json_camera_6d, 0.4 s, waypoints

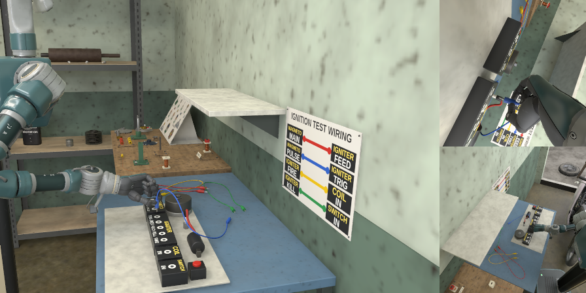R -187 173 1280, 87 42 -27, 38 -22 90, 1, tips 18 35 106, 19 57 108, 7 45 63, -10 43 56, -22 42 51. Base. Camera 584, 2 -97 -25
{"arm": {"position": [-0.187, 0.173, 1.280], "rotation": [-0.317, 0.881, 0.352, 0.383, -0.221, 0.897], "gripper": 0.001, "thumb": [0.018, 0.035, 0.106], "index": [0.019, 0.057, 0.108], "middle": [0.007, 0.045, 0.063], "ring": [-0.010, 0.043, 0.056], "little": [-0.022, 0.042, 0.051]}, "base": [0.000, 0.000, 0.000]}

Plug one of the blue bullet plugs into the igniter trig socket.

{"arm": {"position": [-0.187, 0.182, 1.285], "rotation": [-0.316, 0.853, 0.415, 0.405, -0.275, 0.872], "gripper": 0.000, "thumb": [0.019, 0.043, 0.102], "index": [0.020, 0.050, 0.104], "middle": [0.007, 0.045, 0.063], "ring": [-0.010, 0.044, 0.055], "little": [-0.021, 0.042, 0.051]}, "base": [0.000, 0.000, 0.000]}
